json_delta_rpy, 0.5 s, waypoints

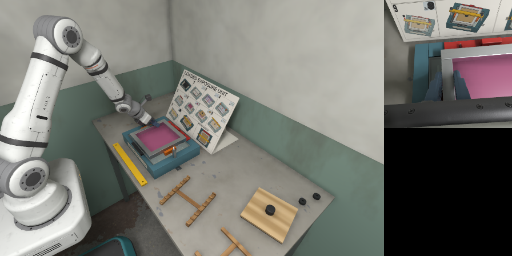R 567 274 82, 62 7 -78, 12 -99 1, 20. Base. Camera 273 -589 735, 40 68 -61, 86 -52 -1

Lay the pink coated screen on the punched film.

{"arm": {"position": {"x": -0.7, "y": -0.7, "z": -3.4}, "rotation": {"roll": -0.2, "pitch": 0.5, "yaw": 0.1}, "grip": 0.00}, "base": {"forward": 0.1, "left": 0.0, "turn_left": 0.0}}
